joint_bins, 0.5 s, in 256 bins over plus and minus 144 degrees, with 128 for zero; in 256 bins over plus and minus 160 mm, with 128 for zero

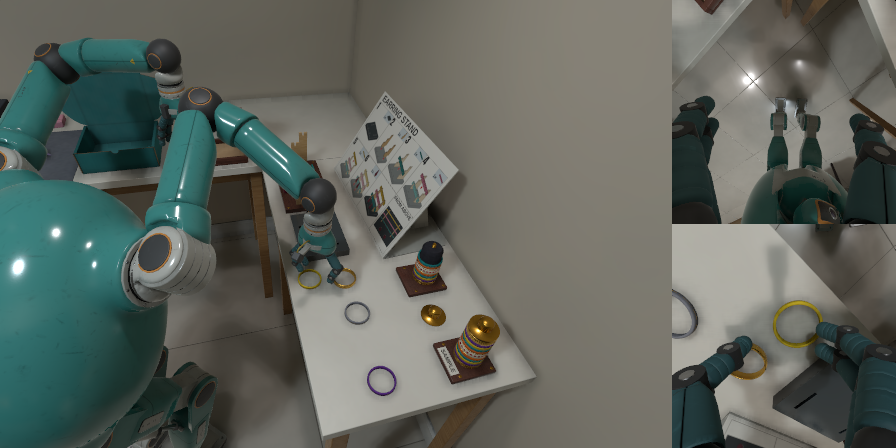R joints 151 1 120 137 79 70 -5, 344 -370 44, 1 0 -100, 7 100 0, 62, tips 0 -40 146, 12 39 147, -12 39 147. L joints 135 59 -71 107 -66 99 -9, 439 80 190, 0 0 -100, 0 -100 0, 126, tips 0 75 145, 12 -74 147, -12 -74 147. Torso joints 342. Base. Camera -178 -640 758, 67 29 -69, 45 -89 6

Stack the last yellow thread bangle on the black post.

129 126 129 129 128 128 129 127 128 128 128 128 128 128 128 128 128 128 128 128 128 128 128 128 255 128 128 128 128 128 128 128 128 128 128 128 128 128
